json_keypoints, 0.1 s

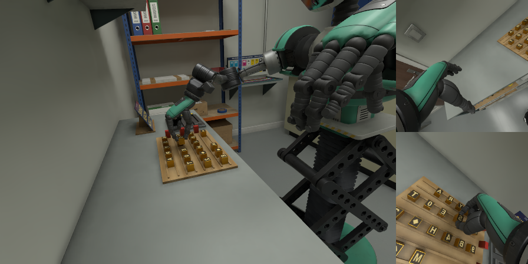R 585 -45 60, 0 0 -100, 100 6 0, 6, tips 15 31 124, 16 60 125, 7 44 70, -9 40 62, -21 40 56. L 402 360 234, 0 0 -100, -100 0 0, 96, tips 15 12 123, 21 -106 124, 4 -106 125, -12 -107 122, -28 -104 102. Camera 623 563 317, -15 -91 -37, -98 19 -8
{"right": {"points": [585.1, -44.6, 179.6, 571.5, -45.7, 59.6, 597.6, -44.1, 59.5], "thumb": [15.1, 30.8, 124.2], "index": [15.6, 60.1, 125.4], "middle": [6.6, 43.7, 69.6], "ring": [-9.4, 39.9, 61.7], "little": [-20.8, 39.6, 55.6]}, "left": {"points": [402.5, 360.2, 354.4, 343.9, 359.8, 234.6, 459.9, 359.9, 234.1], "thumb": [15.1, 12.0, 123.1], "index": [21.1, -105.7, 124.2], "middle": [4.0, -106.2, 125.3], "ring": [-12.5, -106.9, 121.5], "little": [-28.1, -104.4, 102.2]}}

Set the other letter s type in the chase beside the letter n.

{"right": {"points": [585.5, -66.3, 210.2, 574.8, -67.2, 90.3, 594.8, -66.0, 90.2], "thumb": [16.7, 47.6, 119.3], "index": [18.4, 43.9, 119.7], "middle": [6.6, 43.6, 68.4], "ring": [-9.5, 40.0, 59.7], "little": [-20.7, 39.6, 54.2]}, "left": {"points": [402.3, 360.1, 354.4, 343.7, 359.7, 234.6, 459.7, 359.8, 234.1]}}
